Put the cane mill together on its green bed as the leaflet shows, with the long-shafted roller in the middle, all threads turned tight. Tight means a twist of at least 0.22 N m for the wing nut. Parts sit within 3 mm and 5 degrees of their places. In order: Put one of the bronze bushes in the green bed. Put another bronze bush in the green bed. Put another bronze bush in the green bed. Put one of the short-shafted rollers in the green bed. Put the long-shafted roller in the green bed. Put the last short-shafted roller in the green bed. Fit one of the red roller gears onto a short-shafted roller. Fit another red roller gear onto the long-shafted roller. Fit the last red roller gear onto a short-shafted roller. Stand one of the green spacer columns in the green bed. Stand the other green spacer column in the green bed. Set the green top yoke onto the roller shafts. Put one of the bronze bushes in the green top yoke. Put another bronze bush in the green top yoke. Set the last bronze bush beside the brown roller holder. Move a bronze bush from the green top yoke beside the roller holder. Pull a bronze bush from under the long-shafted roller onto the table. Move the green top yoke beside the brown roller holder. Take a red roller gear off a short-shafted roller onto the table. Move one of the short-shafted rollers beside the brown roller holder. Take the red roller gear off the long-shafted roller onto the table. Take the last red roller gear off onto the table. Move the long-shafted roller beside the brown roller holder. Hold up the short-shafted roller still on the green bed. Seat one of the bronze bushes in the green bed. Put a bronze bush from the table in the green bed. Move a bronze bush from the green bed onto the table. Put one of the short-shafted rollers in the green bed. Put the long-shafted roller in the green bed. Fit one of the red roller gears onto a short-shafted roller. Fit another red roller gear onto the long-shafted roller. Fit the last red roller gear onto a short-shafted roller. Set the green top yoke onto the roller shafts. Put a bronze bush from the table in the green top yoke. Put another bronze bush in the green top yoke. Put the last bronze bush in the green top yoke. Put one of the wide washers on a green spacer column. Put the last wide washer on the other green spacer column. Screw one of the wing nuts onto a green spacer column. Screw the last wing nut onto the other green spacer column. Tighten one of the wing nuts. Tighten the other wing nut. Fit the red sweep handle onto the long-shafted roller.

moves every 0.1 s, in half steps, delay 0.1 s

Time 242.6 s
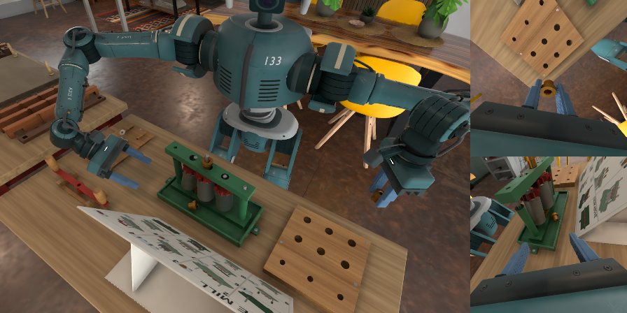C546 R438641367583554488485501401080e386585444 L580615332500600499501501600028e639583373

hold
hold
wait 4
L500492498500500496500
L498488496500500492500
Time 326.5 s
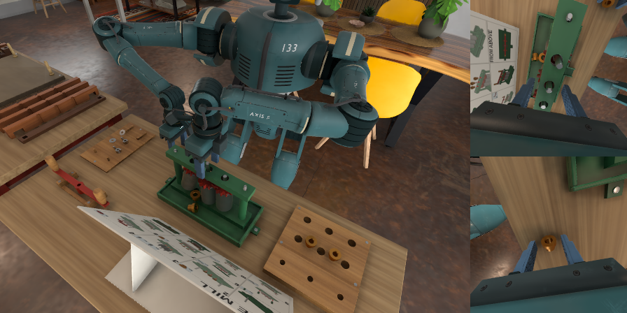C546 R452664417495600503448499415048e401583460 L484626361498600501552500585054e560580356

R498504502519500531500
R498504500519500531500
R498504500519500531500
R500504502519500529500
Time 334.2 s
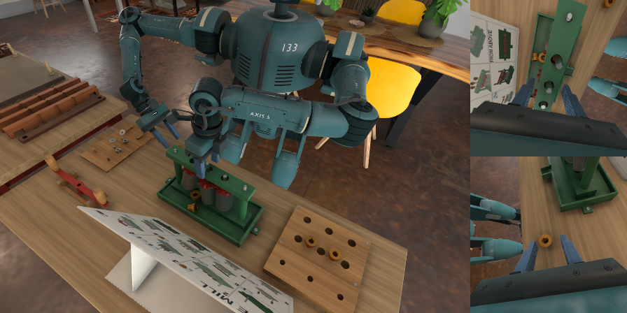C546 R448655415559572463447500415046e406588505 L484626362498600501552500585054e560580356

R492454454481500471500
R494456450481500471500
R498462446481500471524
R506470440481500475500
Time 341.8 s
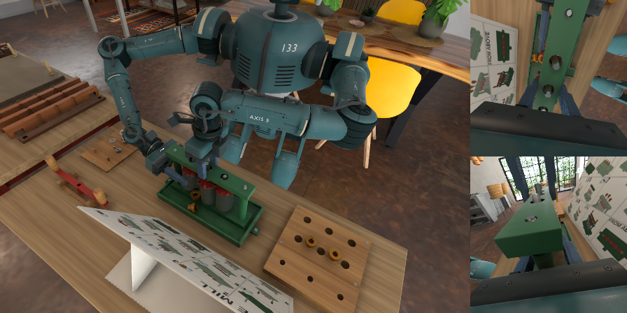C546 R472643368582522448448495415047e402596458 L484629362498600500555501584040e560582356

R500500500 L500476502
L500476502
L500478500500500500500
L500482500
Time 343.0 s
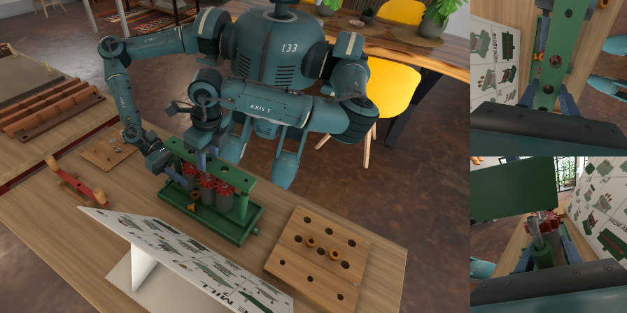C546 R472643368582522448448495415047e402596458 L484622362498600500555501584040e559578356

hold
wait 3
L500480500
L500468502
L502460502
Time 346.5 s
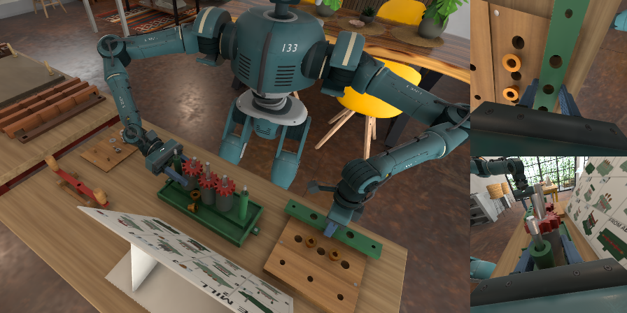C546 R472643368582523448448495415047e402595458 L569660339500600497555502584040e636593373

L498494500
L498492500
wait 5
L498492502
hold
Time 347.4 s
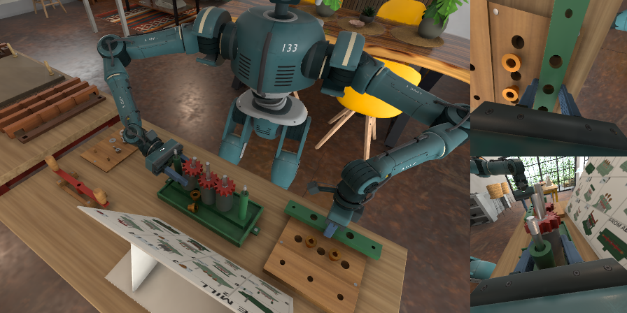C546 R472643368582523448448495415047e402595458 L569660339500600497555502584040e636593373

hold
L500492500
hold
L500496500
L500498500
L500500500
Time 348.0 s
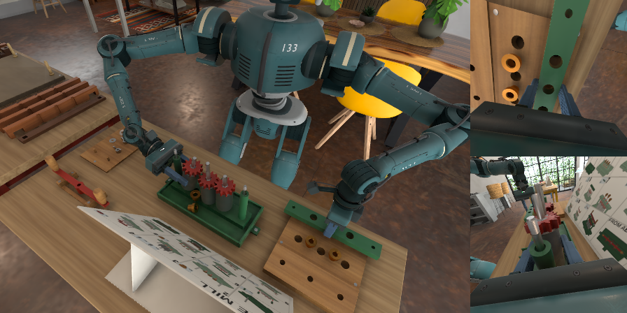C546 R472643368582523448448495415047e402595458 L569661339500600497555502584040e636593373

L498500500
L498500502
L500500502
L500500500
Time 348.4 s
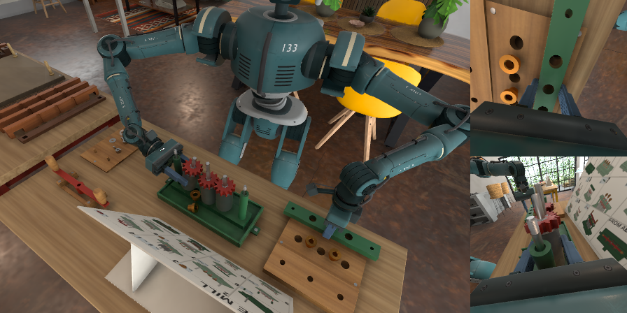C546 R472643368582523448448495415047e402595458 L569662339500600497555502584040e635593373

L500500500
L500500500498498500500
L500500500
hold
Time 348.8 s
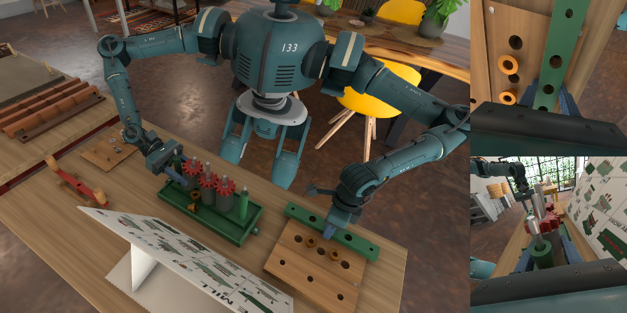C546 R472643368582522448448495415047e402595458 L569663339500600497554502584040e635594373

hold
L500494500500500500500
hold
hold
hold
L500492500500500500500
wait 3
R500496500498500498500 L498500500500500500511
R500492500498500496500 L498498500
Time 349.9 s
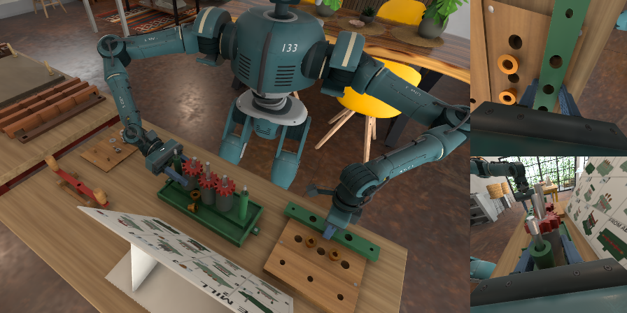C546 R472643368582523448448495415047e402595458 L569663339500600498554502584040e635594373

R500488500498500494500 L500492502500500500500
R500486500498500494500 L502486502498498500519
R502486502496500492500 L498478506
R502488502494500492500 L492472508500500500500
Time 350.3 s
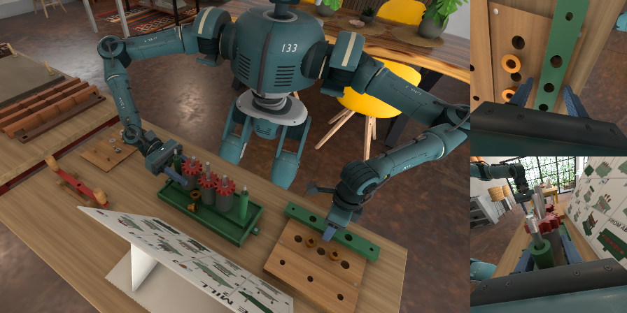C546 R472643368583520448447496415047e402596458 L569661339500600497554503584064e636593373

R500490502494500490500 L481466517
R500492504496500488500 L465464527
R500492504496500488500 L449458536
R500492504494498488500 L435452540502500500500
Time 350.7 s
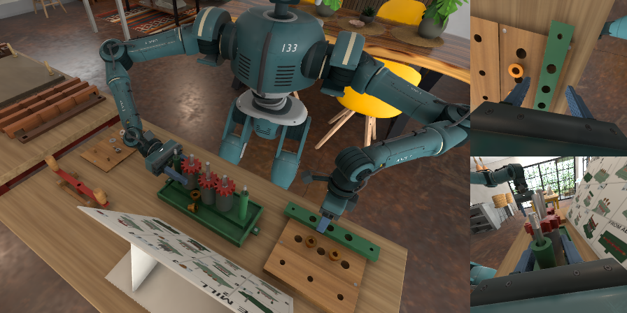C546 R472642369584513447447497415047e403599459 L563653343500600497554502584070e634592371

R500490504494500488500 L428450545
R502490504496500488500 L421448543e440486458
R502490504496500490500 L417448543e430480456
R500488502496500490500 L415448541
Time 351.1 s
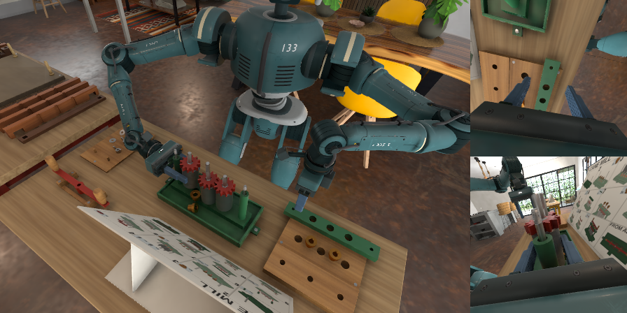C546 R472641369585504447447498415047e403602460 L547642352500600497554502584070e624590363

L415450539502498500500
L413450535
R502496502498500498500 L413452533
L413454531500500502500
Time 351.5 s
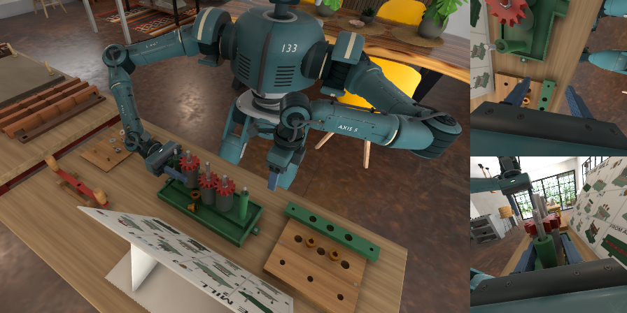C546 R472641369585501447447499415047e403603460 L528631360501600498553501585070e605586355

L413456529
L417458527e410468495
L419462523
L421468521
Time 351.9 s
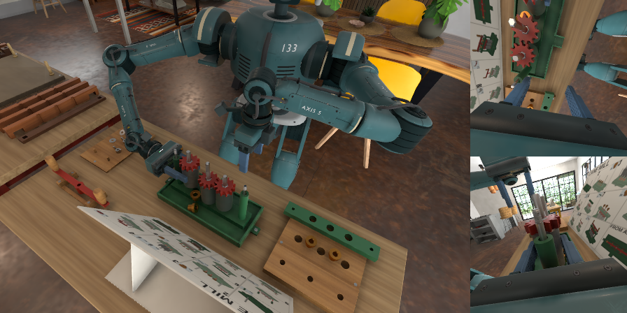C546 R472641369585501447447499415047e403603460 L509622366500600498553502585070e585580352

L425472517
L428476515
L432482514
L436486512502498502500
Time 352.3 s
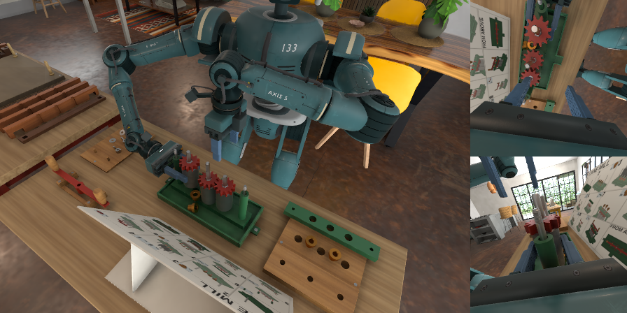C546 R472641369585501447447499415047e403603460 L493616370500600498553501585070e567576354

L442490508
L446496506
L450502506
L456508504
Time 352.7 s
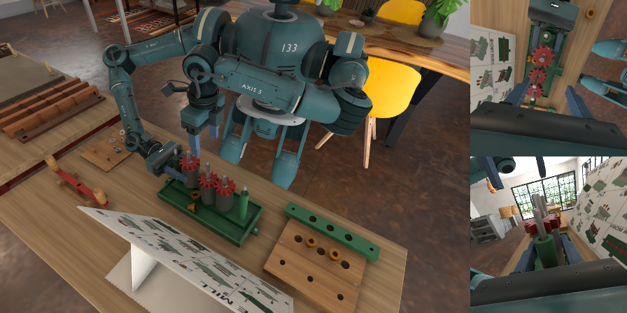C546 R472641369585501447447499415047e403603460 L480615371500600499552501585070e555575358

L462514501
L466518501e469498515
L472524501
L480528501
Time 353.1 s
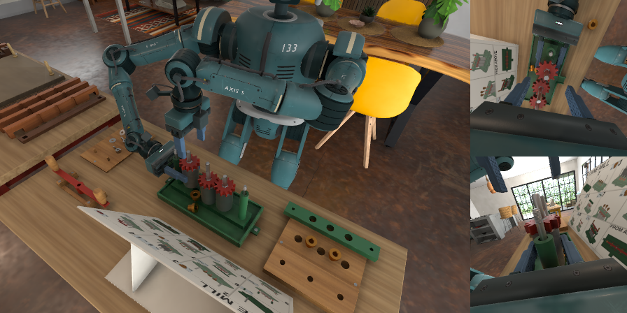C546 R472641369585501447447499415047e403603460 L472618371500600499552501585070e547575362

L488532500500500500500
L492528500
L496520502
L500512500
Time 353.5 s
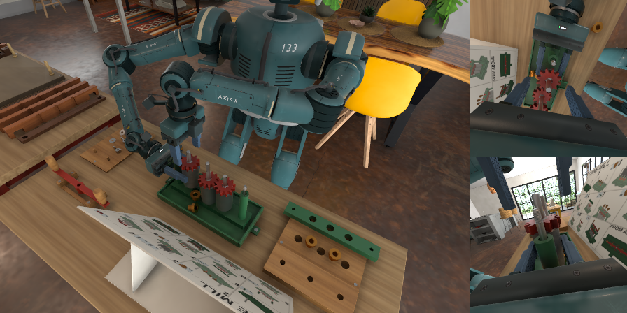C546 R472641369585501447447499415047e403603460 L469625371500600499552501585070e544578363

hold
hold
L500500502
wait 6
R502492502
hold
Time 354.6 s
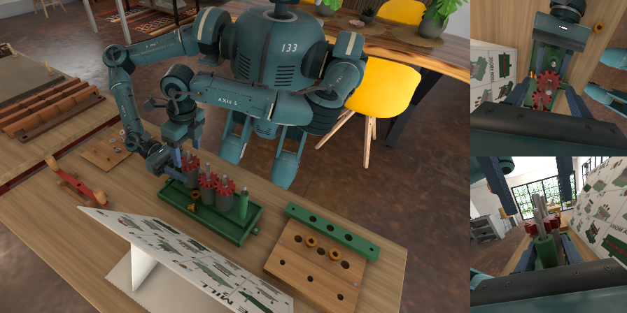C546 R472641369585501447447499415047e403603460 L469626371500600499552501585070e544579363

hold
hold
L504504500500490500500
L506510500498482500500
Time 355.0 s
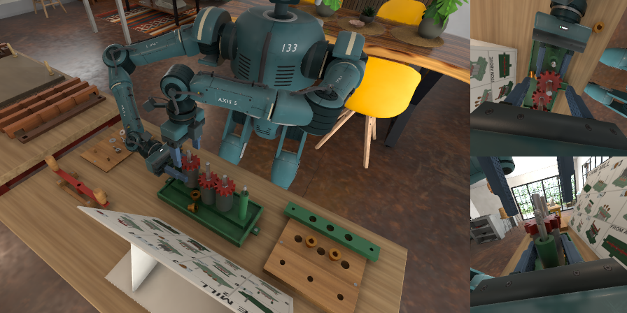C546 R472640369585501447447499415047e403603460 L469626371500600499552501585070e544579363

L506518500498480500500
L504524502500484500500
L502524502500490500500
L500518502
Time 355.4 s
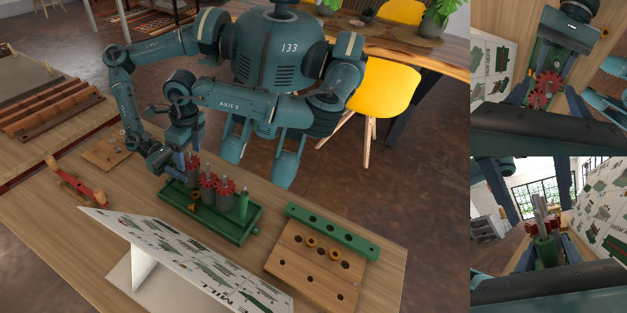C546 R472640369585501447447499415047e403603460 L470629371500600498541501591070e545581362

L500512500
L500506500
L502502502
L502500502
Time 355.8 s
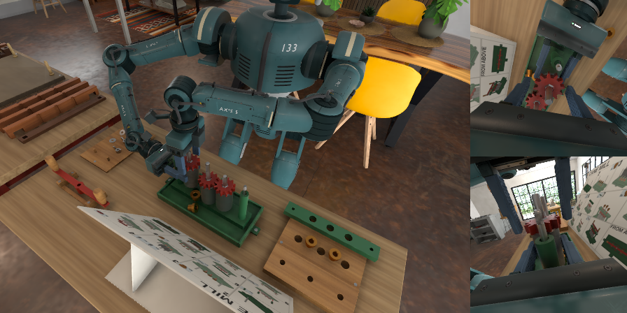C546 R472640369585501447447499415047e403603460 L470632371500600498539502592070e545582362

L500500500500500500460
L500500500500500500460
L500500502500500500460
L502498502500500500460
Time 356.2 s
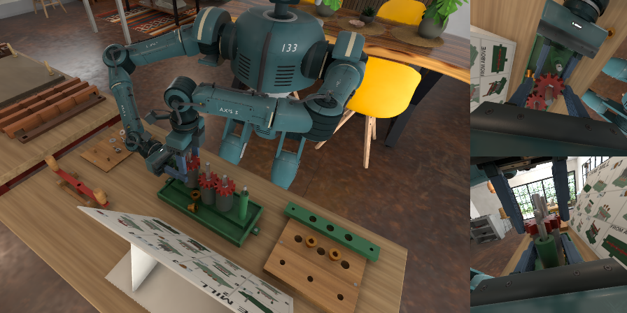C546 R472640369585501447447499415047e403603460 L470633371500600498539501592057e545583362

L502498502500500500490
L500498500500500500490
L500500500500500500490
hold
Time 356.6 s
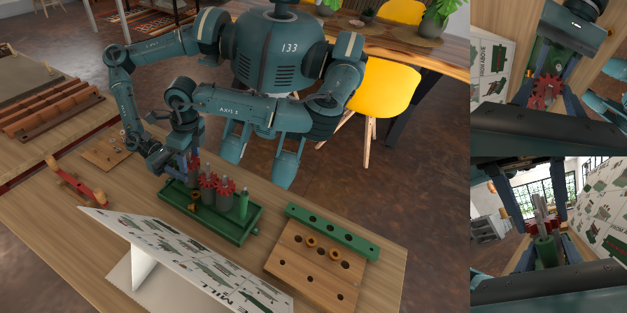C546 R472640369585501447447499415047e403603460 L470632371500600498539501592056e545583362

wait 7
L502498502
L502494502
L502490502
L500488500
L500486500
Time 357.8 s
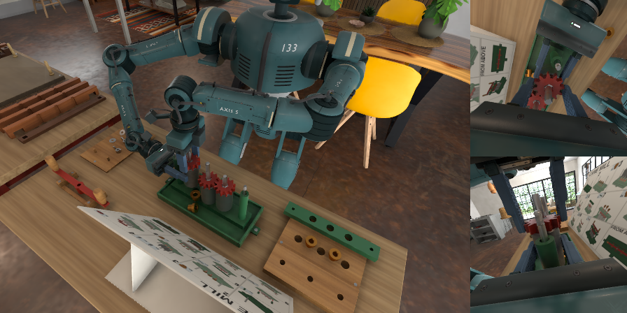C546 R473640369585500447447498415047e403603460 L470632371500600498539501592056e545582362

L500486502
L502488502
L502488502
hold
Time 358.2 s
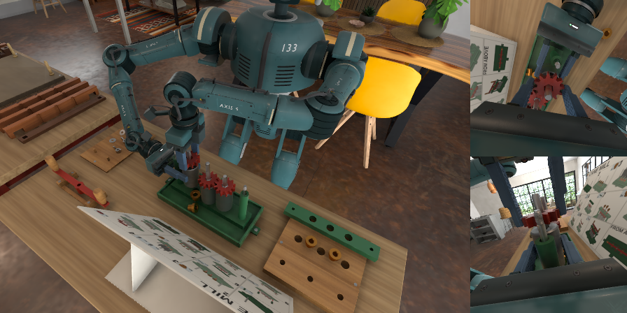C546 R472640369585500447447498415047e403603460 L470630371500600498539501592056e545581362

L500494500
hold
hold
hold
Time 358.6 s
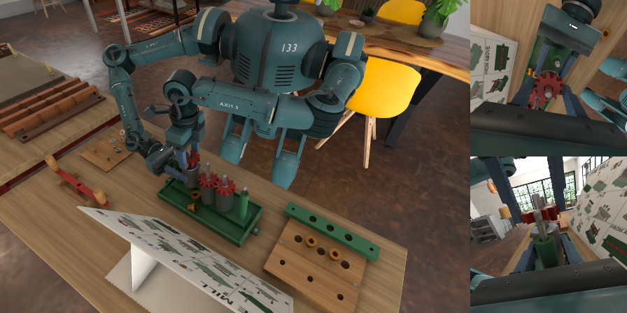C546 R472640369585500447447499415047e403603460 L470628371500600498539501592056e545581362

L500488502
L500474502
L502460502
L502454502
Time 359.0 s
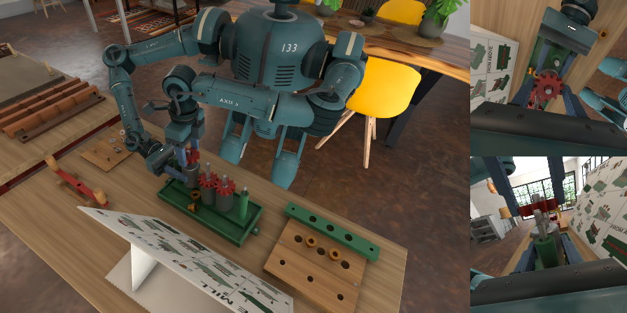C546 R472640369585500447447499415047e403603460 L470625371500600498539501592056e545580362

L504456500e504472502
L508462500
L520472497
L532480497
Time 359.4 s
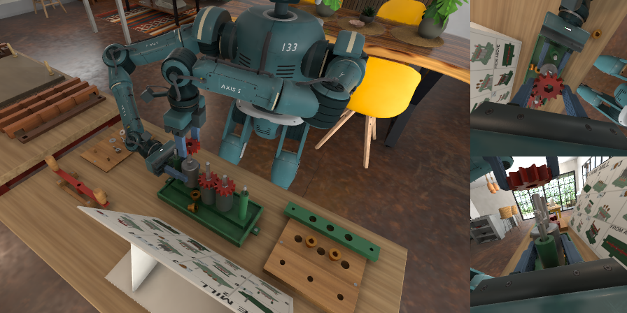C546 R472640369585500447447499415047e403603460 L472616371500600498539501592056e545574363

L548488494
L562496492
L576502489
L586508489e579504473
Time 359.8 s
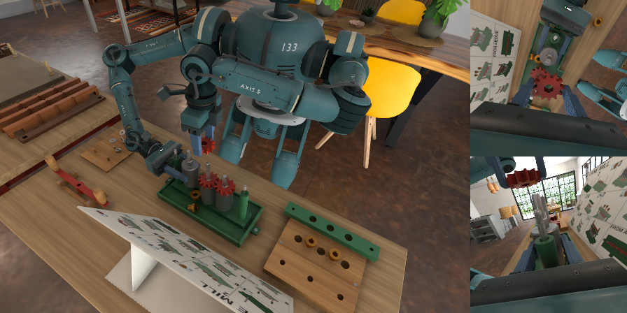C546 R472640369585500447447499415047e403603460 L483615369500600498539502592056e554574358

L590514489
L592518489
L590522489
L586524489
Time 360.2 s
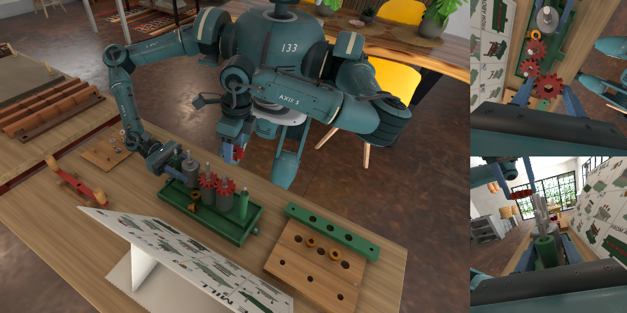C546 R472640369585500447447499415047e403603460 L502618367500600498539502592056e573577353

L578526489
L572528489
L564532492
L558534494
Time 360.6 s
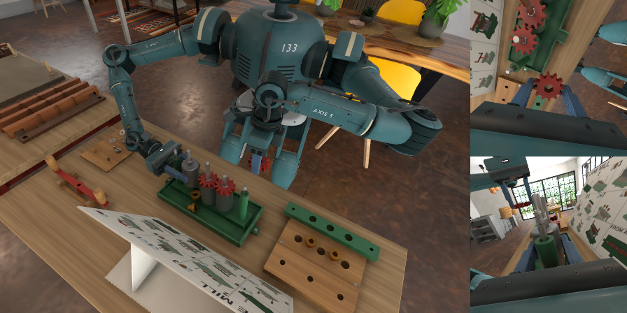C546 R472640369585500447447499415047e403603460 L519625364500600499539501592056e591582352

L552534494
L546536494e552512510
L540538495
L536540495
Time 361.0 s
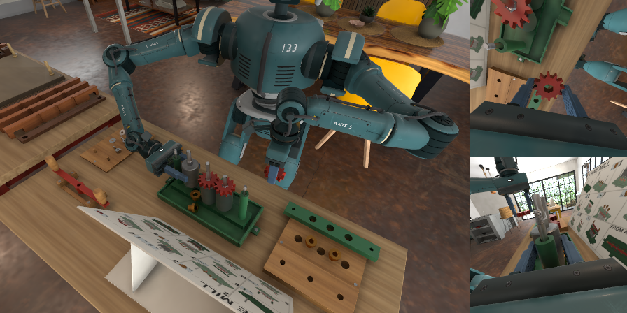C546 R472640369585501447447499415047e403603460 L530633363500600499539501592056e603586355

L532544497
L528546497
L524550497
L520552497
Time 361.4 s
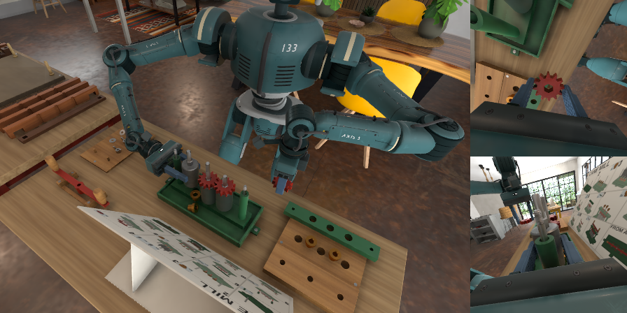C546 R472640369585501447447499415047e403603460 L536643362500600499539501592056e611590357

L516556497
L514558499
L510562500
L508562500
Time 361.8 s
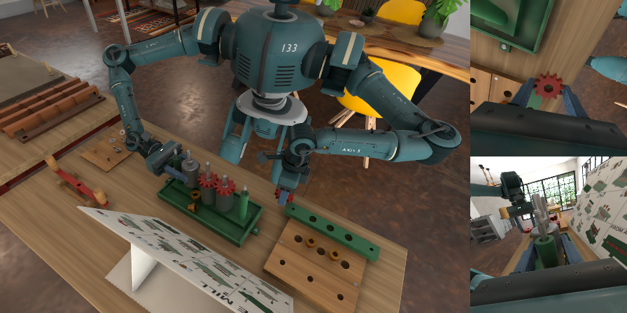C546 R472640369585501447447499415047e403603460 L539656361500600499539501592056e614596359

L504550500
L506546500
L506534498
L506522498
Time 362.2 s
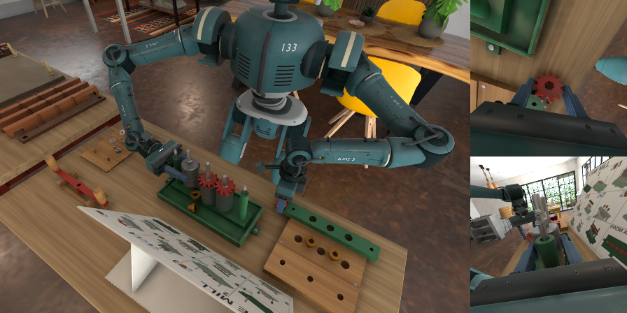C546 R472640370585500447447498415047e403603460 L539664361500600498540502592056e615600360

hold
L506520498500498498500e500502500
hold
hold
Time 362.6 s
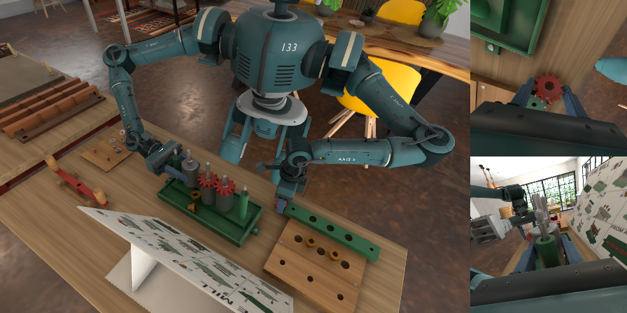C546 R472640370585500447447498415047e403603460 L539664361499600498540502592056e615600360

hold
L508524498
L508526498
R500498498 L500500498500500500500
L502500498500498498500
hold
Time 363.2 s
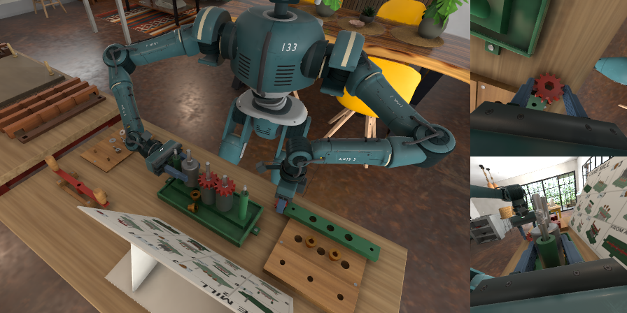C546 R472641370585500447447498415047e403603460 L539664361499600498540502592056e615600360

R502492502
hold
hold
L498496504
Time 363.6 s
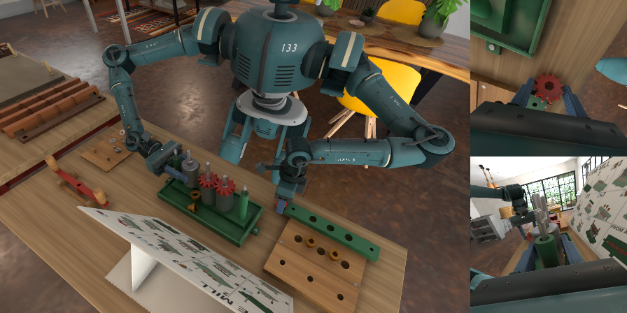C546 R472640370585500447447499415047e403603460 L539664361500600498540502592056e614600360

L490492508
L477490517
L467492527
L463496533
